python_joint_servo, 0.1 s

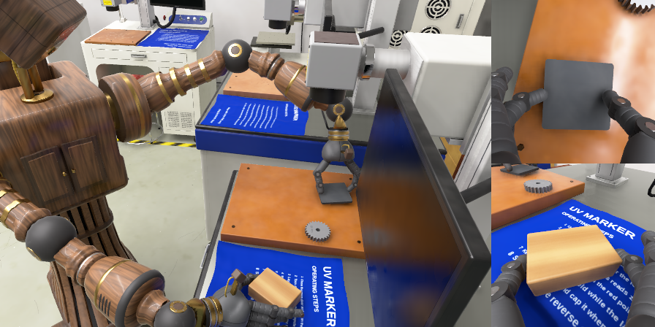R joints 69 -22 20 60 -64 2, 736 239 -7, 11 93 -34, 99 -7 13, 102, tips 0 -62 145, 23 85 141, 0 57 147, -23 85 141. L joints -39 124 64 -17 57 -163, 596 621 23, 36 -26 -89, -60 -80 0, 68, tips 0 47 145, 23 -78 144, 0 -38 141, -23 -80 144. Torso joints 526. Camera 1080 -113 702, -64 51 -58, 62 79 1
right.servo_j([1.197, -0.383, 0.343, 1.047, -1.120, 0.034])
right.gripper.move(0.102)
right.move_thumb(0.000, -0.062, 0.145)
right.move_index(0.023, 0.085, 0.141)
right.move_middle(0.000, 0.057, 0.147)
right.move_ring(-0.023, 0.085, 0.141)
left.servo_j([-0.673, 2.164, 1.114, -0.293, 0.997, -2.836])
left.gripper.move(0.068)
left.move_thumb(0.000, 0.047, 0.145)
left.move_index(0.023, -0.078, 0.144)
left.move_middle(0.000, -0.038, 0.141)
left.move_ring(-0.023, -0.080, 0.144)
torso.move(0.526)

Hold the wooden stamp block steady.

right.servo_j([1.194, -0.383, 0.349, 1.045, -1.122, 0.036])
right.gripper.move(0.086)
right.move_thumb(0.000, -0.057, 0.146)
right.move_index(0.023, 0.086, 0.140)
right.move_middle(0.000, 0.049, 0.148)
right.move_ring(-0.023, 0.086, 0.140)
left.servo_j([-0.665, 2.168, 1.106, -0.294, 1.014, -2.831])
left.gripper.move(0.053)
left.move_thumb(0.000, 0.030, 0.143)
left.move_middle(0.000, -0.015, 0.134)
left.move_ring(-0.023, -0.077, 0.145)
